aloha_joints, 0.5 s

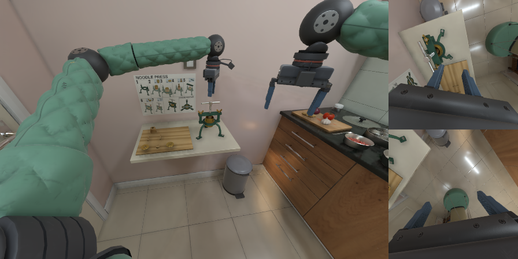R joints 112 39 -84 115 114 -100 79, 616 -81 362, 0 0 -100, 0 -100 0, 110. L joints 114 44 -100 95 108 -96 -36, 806 232 315, 0 0 -100, -100 -6 0, 44. Torso joints 564. Camera 145 37 533, 76 34 -55, 41 -91 0
[1.997, 0.765, -1.743, 1.657, 1.876, -1.670, -0.633, 0.40, 1.954, 0.683, -1.465, 2.013, 1.986, -1.748, 1.385, 1.00, 0.564]

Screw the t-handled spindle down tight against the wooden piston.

done
